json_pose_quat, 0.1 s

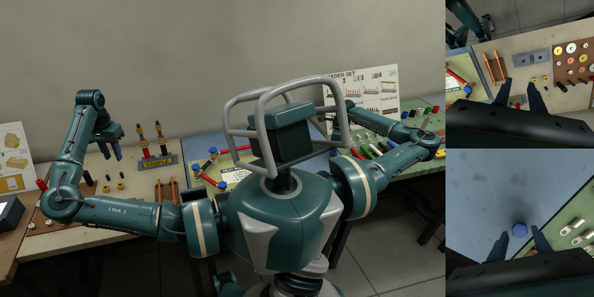R 418 -445 48, 1 0 -100, 77 -64 1, 47. L 371 449 267, 0 -1 -100, 43 90 -1, 33. Base. Camera -394 220 822, 77 -15 -62, -23 -97 -6
{"right": {"position": [0.418, -0.445, 0.048], "rotation": [0.001, 0.904, 0.427, 0.003], "gripper": 0.047}, "left": {"position": [0.371, 0.449, 0.267], "rotation": [0.002, -0.222, -0.975, 0.004], "gripper": 0.033}, "base": [0.000, 0.000, 0.000]}

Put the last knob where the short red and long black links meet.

{"right": {"position": [0.418, -0.445, 0.047]}}
